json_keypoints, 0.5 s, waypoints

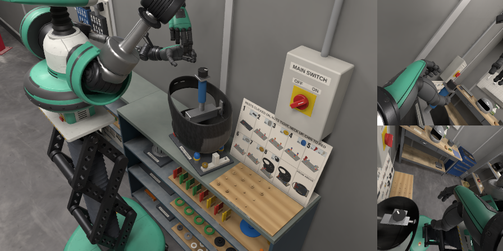R 358 -193 569, 1 0 -100, -49 -87 -1, 63, tips 14 8 124, 24 86 125, 6 85 125, -10 40 66, -21 39 60. L 448 -75 441, -22 -97 -7, -94 23 -25, 73, tips 15 -3 124, 21 -91 125, 4 -90 125, -13 -91 121, -28 -92 108. Base. Camera -359 -1061 1095, 50 60 -62, 76 -65 0
{"right": {"points": [355.9, -193.3, 688.8, 378.1, -157.1, 569.2, 337.2, -228.9, 568.4], "thumb": [14.4, 7.8, 124.0], "index": [23.6, 85.5, 125.5], "middle": [6.3, 85.4, 125.4], "ring": [-9.8, 40.3, 65.8], "little": [-21.4, 38.8, 59.8]}, "left": {"points": [474.6, 41.4, 449.2, 404.7, -64.9, 429.6, 492.0, -86.0, 453.2], "thumb": [15.0, -2.6, 123.8], "index": [21.0, -90.6, 125.1], "middle": [4.2, -90.4, 125.0], "ring": [-12.5, -90.7, 121.4], "little": [-27.9, -92.1, 108.1]}, "base": [0.0, 0.0, 0.000]}

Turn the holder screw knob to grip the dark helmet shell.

{"done": true}
